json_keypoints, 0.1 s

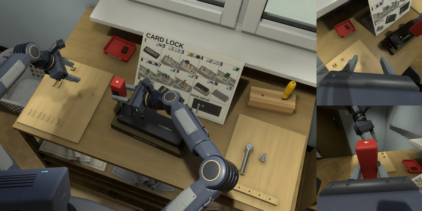R 536 85 248, 4 95 -30, 100 -4 1, 42. L 567 292 229, 40 -40 -82, -71 -70 0, 68. Base. Camera -81 -298 1413, 46 17 -87, 36 -93 1
{"right": {"points": [531.3, -28.9, 284.1, 505.5, 86.6, 247.3, 567.2, 84.2, 248.2]}, "left": {"points": [518.5, 340.2, 328.2, 535.2, 261.1, 229.1, 598.0, 323.4, 229.4]}, "base": [0.0, 0.0, 0.000]}

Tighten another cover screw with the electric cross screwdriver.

{"right": {"points": [512.3, -27.9, 279.4, 493.7, 87.8, 242.6, 545.5, 84.7, 243.4]}, "left": {"points": [518.8, 340.2, 327.8, 535.5, 261.1, 228.7, 598.2, 323.5, 229.0]}}
